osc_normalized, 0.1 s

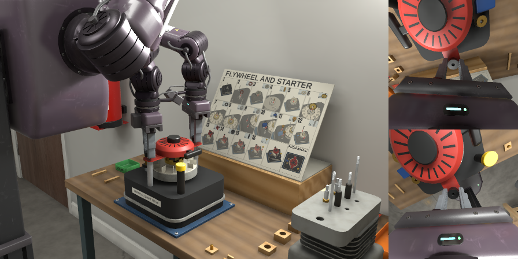R 325 -4 204, 0 -1 -100, -38 -93 1, 25. L 511 -4 204, 0 0 -100, 38 92 0, 25. Base. Camera -332 -818 598, 68 66 -30, 70 -72 0

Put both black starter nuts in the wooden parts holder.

[0.001, 0.001, 0.006, -0.003, -0.004, 0.036, 0.74, 0.002, 0.001, 0.007, 0.004, -0.001, 0.034, 0.74, 0.000, 0.000, 0.000]
